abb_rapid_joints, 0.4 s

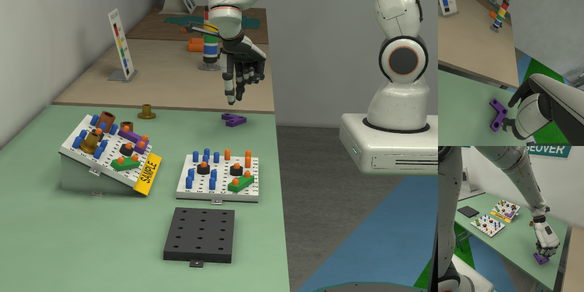R joints 15 15 117 -61 75 103, 464 -245 83, -1 2 -100, -45 -89 -1, 17, tips 21 40 176, 22 94 178, 9 62 105, -14 58 94, -30 55 85. Torso joints 470. Camera 595 1799 591, -4 -95 -31, -100 3 3
MoveAbsJ [15.2,15.3,116.5,-60.9,75.4,103.3], vmax, fine, tool0;
g_MoveTo 16.8;
Set_thumb [21.2,39.7,176.2];
Set_index [21.8,93.7,177.6];
Set_middle [8.9,62.1,104.9];
Set_ring [-14.2,57.5,93.5];
Set_little [-30.1,55.3,84.8];
Set_torso [469.7];

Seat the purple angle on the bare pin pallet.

MoveAbsJ [18.5,23.0,112.1,-60.5,76.3,110.5], vmax, fine, tool0;
g_MoveTo 17.0;
Set_thumb [21.6,39.5,176.2];
Set_index [21.6,93.1,177.5];
Set_middle [8.8,63.0,104.3];
Set_ring [-14.3,57.5,93.5];
Set_little [-30.1,55.7,84.5];
